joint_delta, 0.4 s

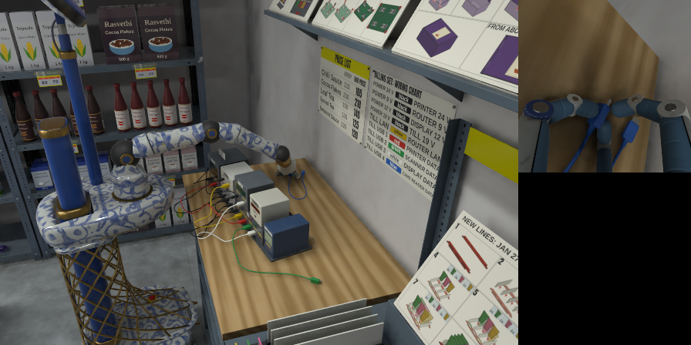R joints 6 76 -12 45 68 50 -36, 803 14 863, 48 52 -71, 87 -33 36, 18, tips 0 -17 133, 15 9 133, -15 8 133. Torso joints 567. Base. Camera -93 -1525 1790, 38 80 -46, 90 -44 -2

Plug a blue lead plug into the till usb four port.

R501500502504501498495491t500501500i493495500m502499499 B500500500
